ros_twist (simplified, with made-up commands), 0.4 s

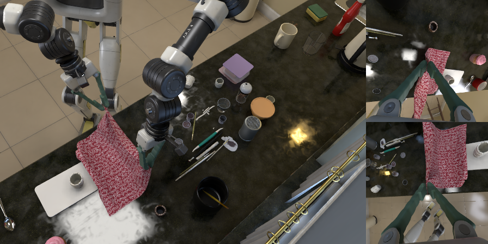R 481 201 160, 17 46 -87, 73 -65 -20, 1. L 663 375 143, 24 -12 -96, 70 -67 25, 1. Camera 1053 414 1065, -52 6 -85, -8 99 12

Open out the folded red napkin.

right_twist: {linear: {x: -0.098, y: 0.099, z: -0.137}, angular: {x: 0.06, y: 0.05, z: 0.02}}
right_gripper: {position: 0.000}
left_twist: {linear: {x: -0.095, y: 0.094, z: -0.128}, angular: {x: 0.16, y: 0.26, z: 0.00}}
left_gripper: {position: 0.000}
